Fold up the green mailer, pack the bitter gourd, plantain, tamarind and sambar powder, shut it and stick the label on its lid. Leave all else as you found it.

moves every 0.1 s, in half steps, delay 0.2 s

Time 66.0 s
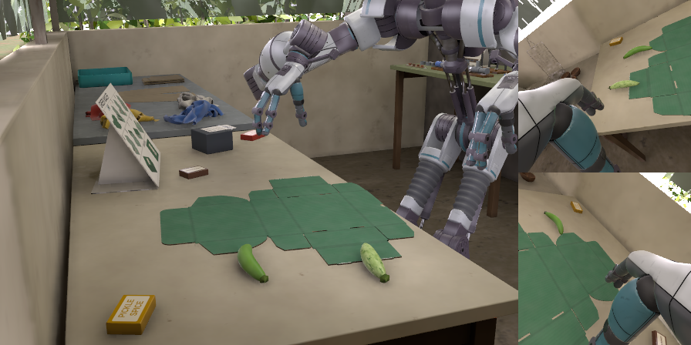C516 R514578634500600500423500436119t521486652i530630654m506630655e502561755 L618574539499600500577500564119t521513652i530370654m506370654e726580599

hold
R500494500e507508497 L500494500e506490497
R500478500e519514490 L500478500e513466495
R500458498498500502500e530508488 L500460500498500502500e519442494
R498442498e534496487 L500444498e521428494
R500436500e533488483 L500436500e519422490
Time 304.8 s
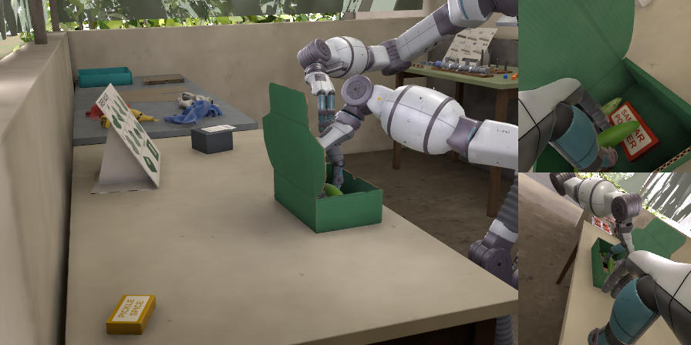C516 R548588680500598483498483402068t522513653i530602655m506602655e623548793 L537610597509599491596494526023t521473653i530429655m506429654e648576539

Li500499500m500499500
Lt500501500i500499500
Lt500502500i500497500m500497500
Lt500505500i500491500m500490500
Lt500507499i500485499m500486500
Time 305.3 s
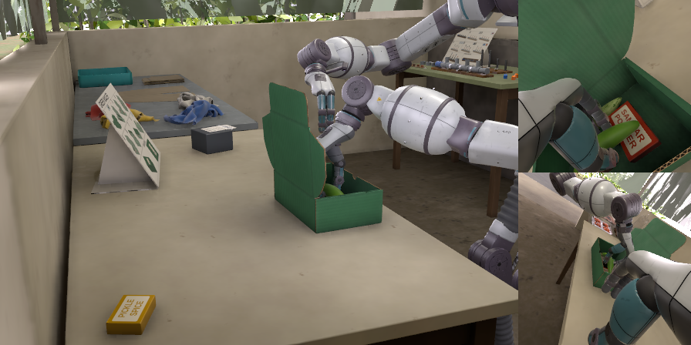C516 R548588680500598483498483402068t522513653i530602655m506602655e623548793 L537610597509599492596494526027t522475653i530427655m505428654e648576539

Lt500507500i500483500m500483501
Lt500503500i500489500
Lt500500501
Lt500497500m501498500
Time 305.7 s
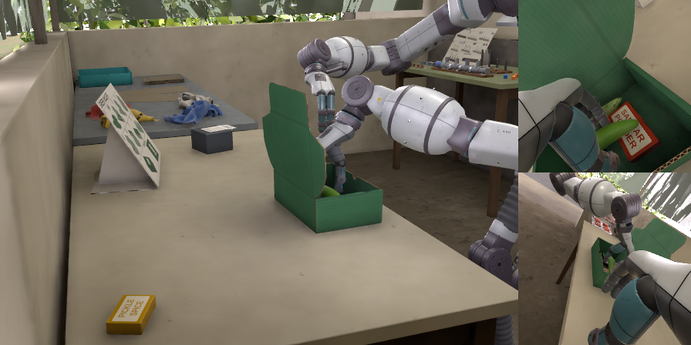C516 R548588680500598483498483402068t522513653i530602655m506602655e623548793 L537610597509599492596494526047t522482653i530413655m505414654e648576539

Lt500497500
Lt500497500
Lt500497500
Lt500497500
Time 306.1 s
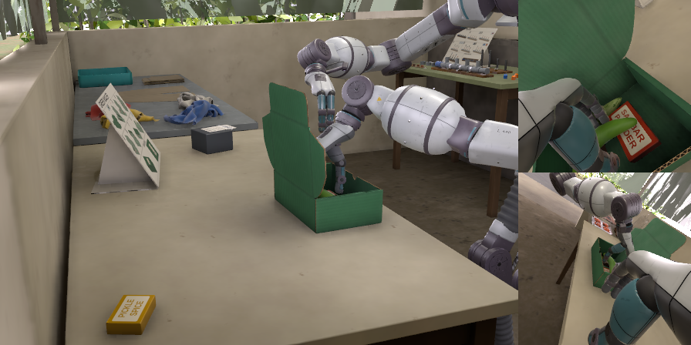C516 R548588680500598483498483402068t522513653i530602655m506602655e623548793 L537610597509599492596494526052t522481653i530408655m506408655e648576539

Lt500497500
hold
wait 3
R485496487500492500500t500503500i500497500m500496500 L498454500t499503500i500496500m500497500
R468492473500482500500t500505500i500496500 L500412498500502500500t499505500i500494500m500495500
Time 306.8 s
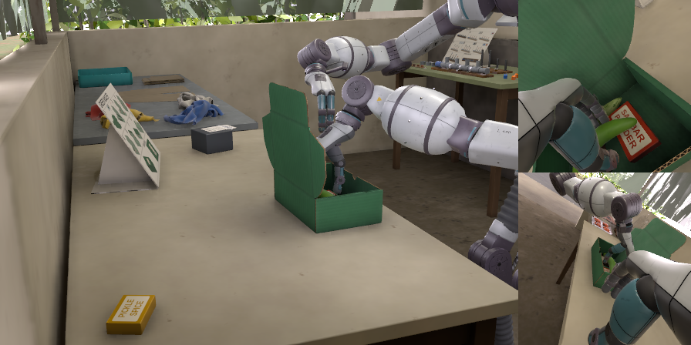C516 R548588680500598483498483402068t522513653i530602655m506602655e623548793 L537610597509599492596494526048t522476653i530408655m506408655e648576539

R461488465500476498500 L505400483500514502500
R461490465500476498500t500504500i500497500 L516428466503528504500e517464440
R463488464500476498500t499500500i500499500 L530452445505544505500
R465488464500476500500t500502500i500498500m500498500 L538464434507554505500t500501500
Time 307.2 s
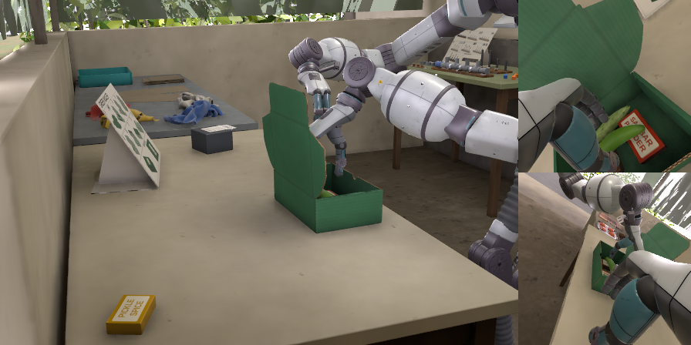C516 R543587676502598482509482402061t522517653i530599655m506599655e616552786 L537597596508599491597495523056t521480653i530403655m506403655e646572536

R465488464500476500500t499500500i501500500m500499500 L545474426509558504500
R463488464500476500500 L545478426509558506500
R461488467500476498500i500501500 L545480424509558506500
R461490467502478498500 L545480424509558504500
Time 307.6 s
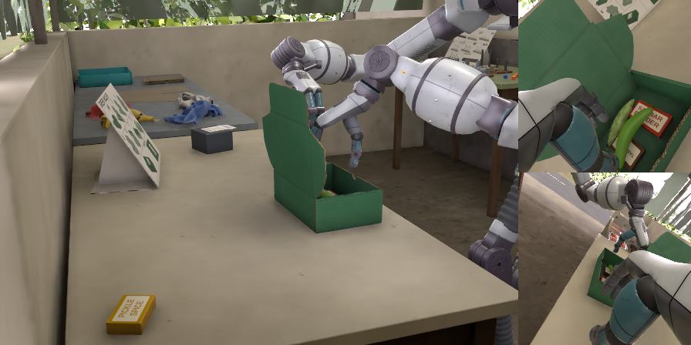C516 R535585668506598482525481405058t522519653i530597655m506597655e604557773 L545589584502600492599498487058t521481653i530403655m506403655e659565518

R461490467502478500500 L544480422511558504500
R463490464500476500500 L542480423511556504500
R463488464500476500500 L542482423509556506500
R463488466500476500500 L538482423509558506500
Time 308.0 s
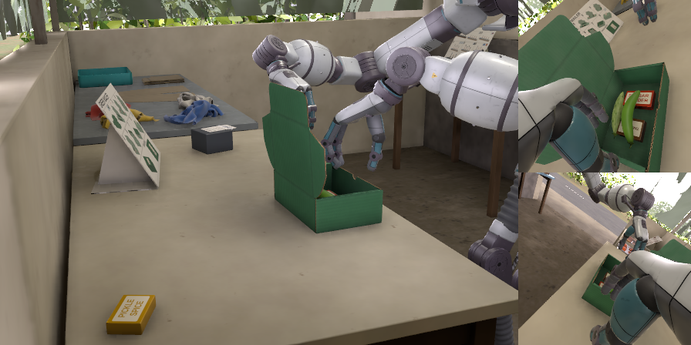C516 R528583662510598483541480411058t521519653i530598655m506597655e592557759 L554585569496600498586503448058t521482653i530403655m506403655e675554503

R463488466500476500500 L525482430509558504500
R463490464500476500500 L506480438509558502500
R461490465502478500500 L480482449510558498500
R461490465502478500500e454464427 L455482458509558496500
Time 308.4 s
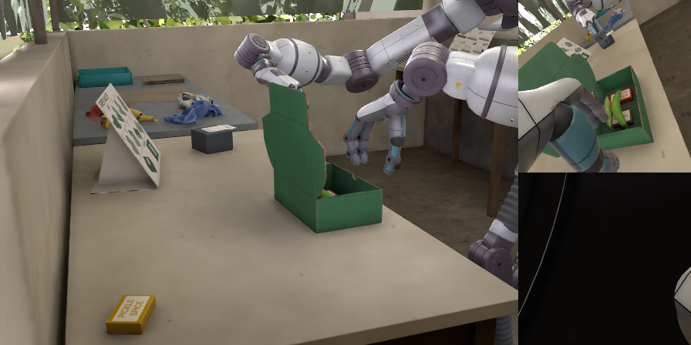C516 R520580655513598484556479420058t521519653i530598655m506597655e582555744 L561581554492599506558510419058t521482653i530403655m506403655e684547496

R461490465500476500500e453452434 L439482467509558494500
R461490467500476500500e452442438 L433482470507558495500
R463490468502476500500e453438436 L432484472507558495500
R463488466500476500500e456434431 L432482472507558497500
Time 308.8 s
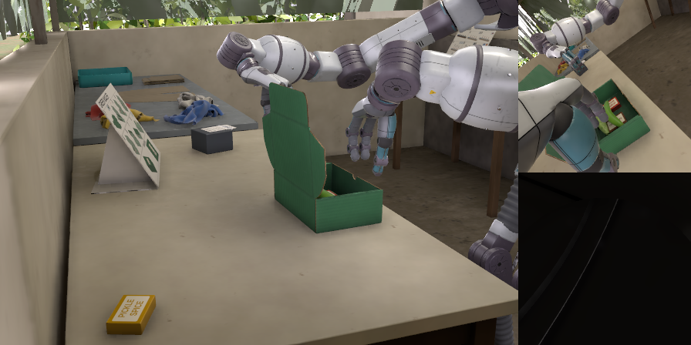C516 R512578647517598486568478430058t521519653i530598655m506597655e572547729 L554577545496599515521515403058t521482653i530403655m506403655e667546501

R465488468500478500500e462436430 L434482474506554497500
R468490470500480500500e470440428 L439484477504550497500e363416573
R477492478500486502500e479456445 L457486486502538498500e399422558
L478488492
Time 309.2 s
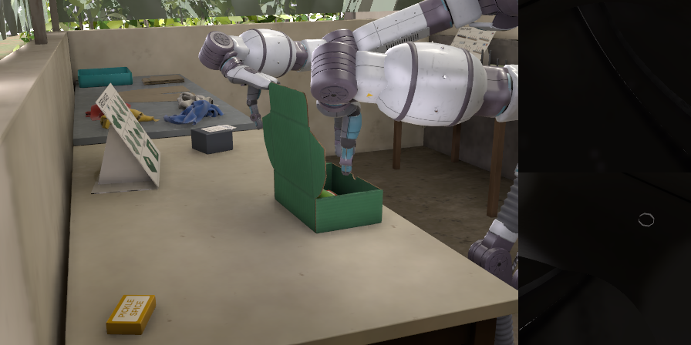C516 R505576641520597489579477443058t521519653i530598655m506597655e563534715 L541574540505598521482522404059t521482653i530402655m506403655e638537514

R500500500
hold
R500496498500500500500
hold
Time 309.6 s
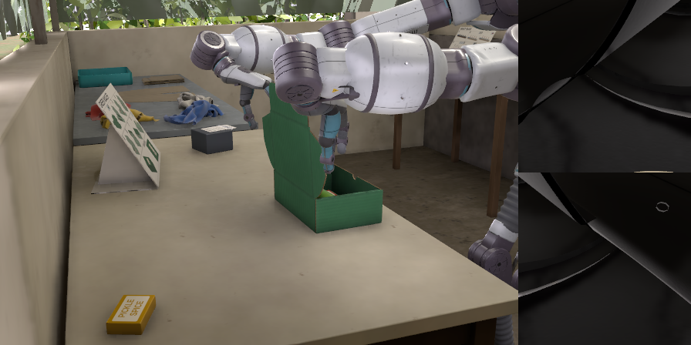C516 R502576638521597490582477448058t521519653i530598655m506597655e560529708 L536572538510597522466524409059t521482653i530402655m506403655e624527522

hold
L498502500
hold
hold
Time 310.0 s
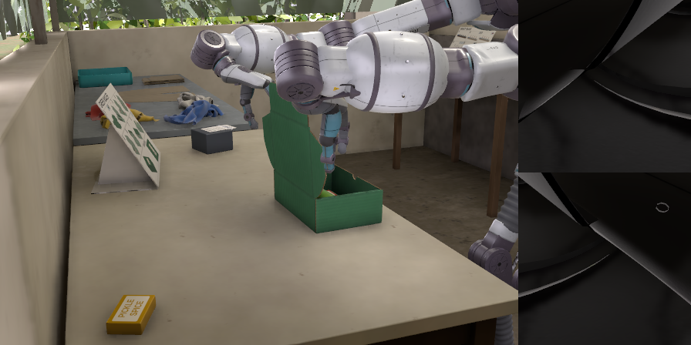C516 R502575638521597490582477448058t521519653i530598655m506597655e560529707 L536572538510597521466523409059t521482653i530402655m506403655e625527522

hold
hold
R510500476498502502500 L490500524498500502500e503494493
R519500452499504506500 L483500548497498505500e505494493
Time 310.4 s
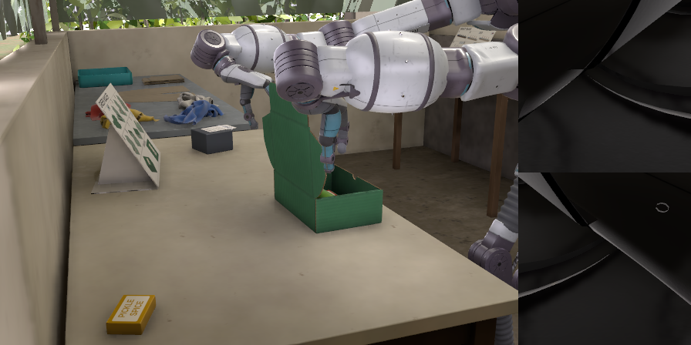C516 R502575638521597490582477448058t521519653i530598655m506597655e560529707 L536572538510597521466523409059t521482653i530402655m506403655e624527522

R521500441 L481498559499498504500e498500502
R516496446498502502500 L482496554e490504514
R515500452 L483500548e487504517
R513502459498504500500 L483502540500496500500
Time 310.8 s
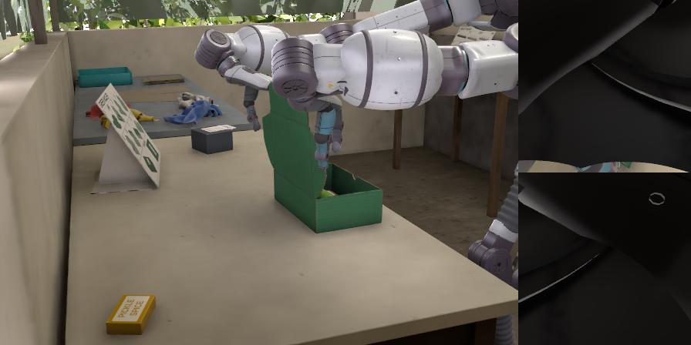C516 R504575630518598490582480447058t521519653i530598655m506597655e561531707 L533572545508598519467521408059t521482653i530402655m506403655e624527521

R511500473500516500500 L493500526500484500500
R510498490500532500500 L503498516500470502500
R516500501500544500500 L512500510500456502500
R520500500498548500500t501500500e525538591 L517498513500450500500
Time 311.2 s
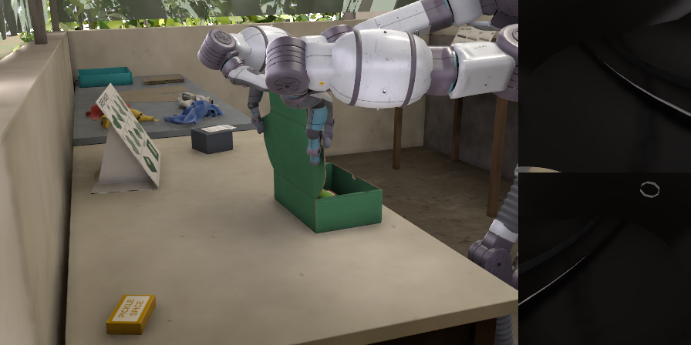C516 R507575622517598488580479443058t521519653i530598655m506597655e561532705 L530572553507598520471521407059t521482653i530402655m506403655e623528523

R522500500498550500500 L519498515500448500500t501499500e584542449
R522500498498550498500t502501500 L517498515500450500500
R524500495498544498500 L514498518502454502500
R525502491498538498500t503503500 L512500522502460502500t503497500
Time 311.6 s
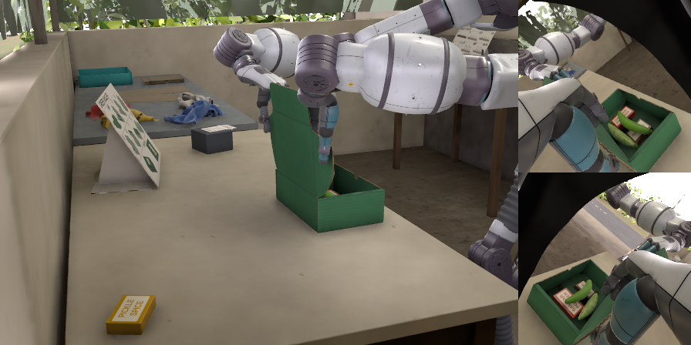C516 R510575621512598484557480420060t520517653i530598655m506597655e566539721 L532572556500598520503520402060t520483653i530402655m506403655e638535513

R524502487498530500500 L513500524502468502500m499499500
R526502485498522500500t503505500m499501499 L512500528502478502500t503495500m499498500
R527502483t503505500 L508502531502488500500
R523502481498500498500t501502500i500498500m499498500 L506502531502500500500t501497500i500502500m500502500
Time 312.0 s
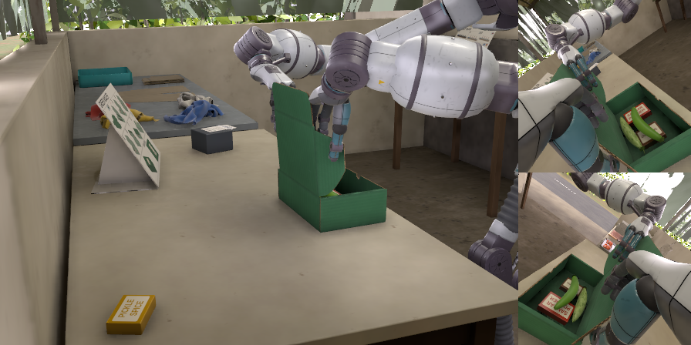C516 R515575620507598481533480408061t521515653i530598655m506597655e571544734 L535572560494598519530520407061t521485653i530402655m506404655e651540506

R507506495500478500500t500501500i500495500m500496500 L504506509500522500500t500499500i500505500m500505500
R492510512502458502500i500495500 L501510485496542501500i500505500e457486520
R480512522505446503500i500495500m501495500 L499512472496552501500i500506500m500505500e440478528
R478512525505444503500i500495500m500495500 L498512470496556499500i500506500m500505500e435474533
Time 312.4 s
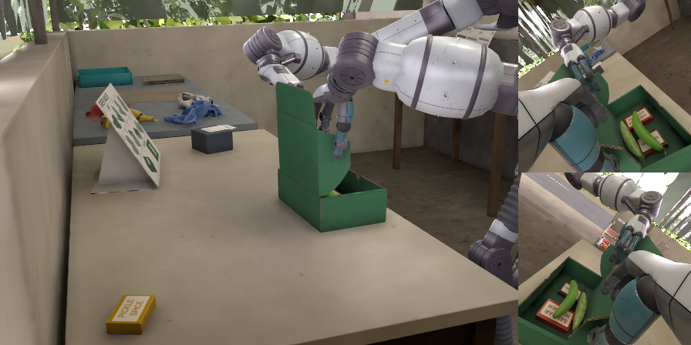C516 R519575617507598481534480408060t522515653i530596655m505596654e572546734 L537572564494598519530520407060t522485654i530404655m506404655e652541506

R480512524505444503500t500501500i500495500 L500512469496556499500i500506500m500505500
R482510524507444503500i500495500m500495500 L500510469494556499500i500506500m500505500
R480508524507444503500i500495500m500495500 L502508469492556500500i500506500m500505500
R482506524507446503500i500495500 L501508471491554498500i500506500m500505500
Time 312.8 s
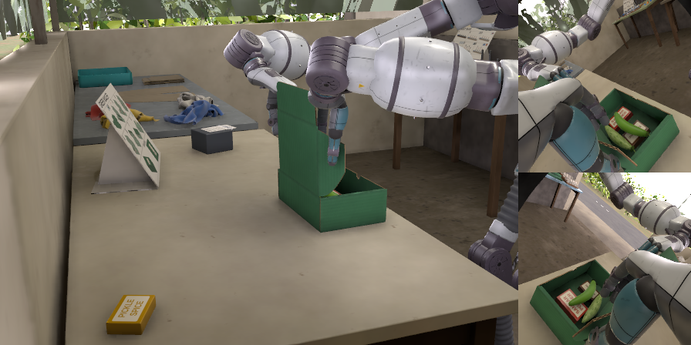C516 R515578622510598486566483427053t522516653i530589655m506590654e567541722 L537575559500598518493518402052t521484653i530412655m506411655e640537512

R485506517505464503500i500495500m500495500 L500506480495534497500i500506500m500505500
R491502508i500495500m500495500 L498502488498514498500i500506500m500505500
Ri500495500 L499500494i500506500m500505500
Ri500494500m500495500 Li500506500m500505500
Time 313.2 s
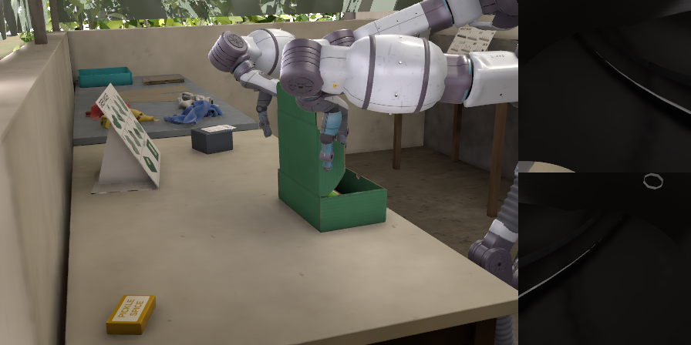C516 R512579627512599492587485452047t521516653i530583655m506585654e563535710 L537576553505599514461515409046t521484653i530419655m506417655e629532519

R498498500502500500500i500494500m500495500 Li500506500m500505500
R498502500i500494500m500495500 Li500506500m500505500
Ri500494500m500495500 Li500507500m500505500
Ri500494500m500495500 Li500507500m500505500
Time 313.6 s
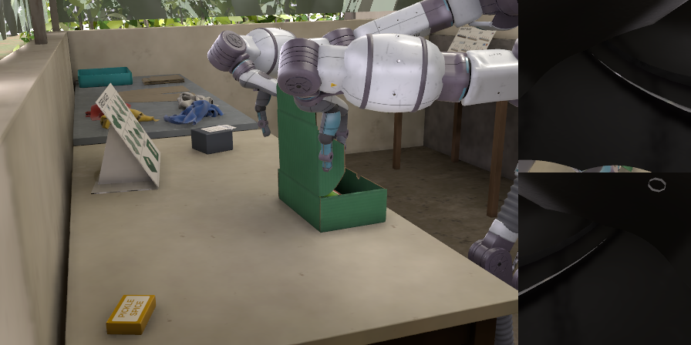C516 R512579627512599493587486453041t522516653i530577655m506578654e563534710 L537576552505599513460514409039t521484654i530426655m506423655e628532520

Ri500494500m500495500 Li500506500m500506500
Ri500494500m500495500 Lm500506500
Ri500495500m500495500 Li500502499m500506499
Rm500495500 Lt500485498i500507497m500502498
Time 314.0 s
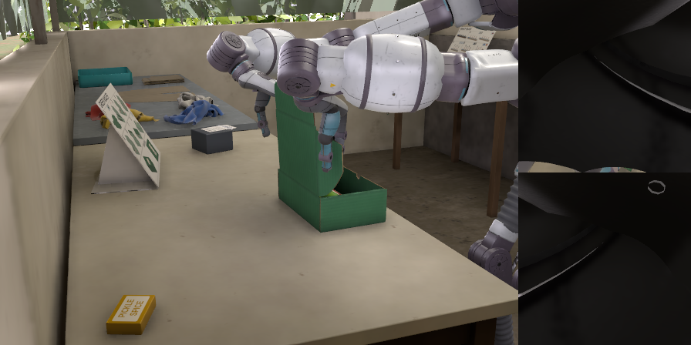C516 R512579627512599494587486453034t522516653i530570655m506573655e562534709 L537576552506599513460514409032t521484654i530434655m506428655e628532520

Rm500494500 Lt501475497i499512495m500504497
R500500500500502500500t500512499i500495498m500499499 L500500500500498500500t502469494i499515493m501505496
R507500497500520500500t501522497i500490496m500497497e504506532 L503500507498482500500t502477495i499510495m501508497
R515500495500538502500t502529495i499485494m501495496 L507500515498462500500t501484496i500510496m501508498
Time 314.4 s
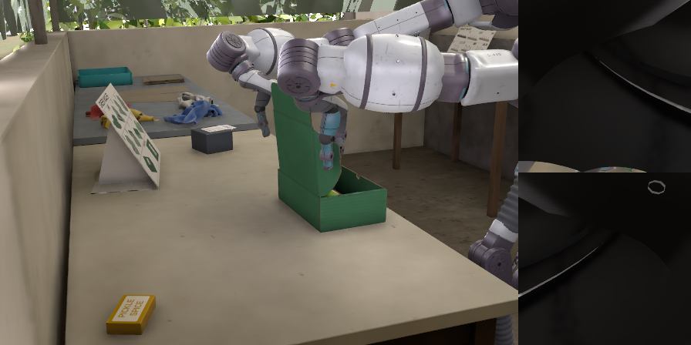C516 R512579627512599494587486453029t522516653i530565655m506568655e562534709 L537576552506599513460514409014t522472652i530441653m506433653e628532520

R519498494500546502500t502526494i499488494m501492496 L510498519498452500500i500511496e561520456
R519496490500548502500t501517496i499489496m501492498 L510500519498450500500t501484496m500508498
R516498487500550502500t501515496m500491498 L505502517498450500500t502482495i498509496m500509497
R513500485500550502500t501516496i501489495m500491497 L504504520500450500500t503480494m500509497
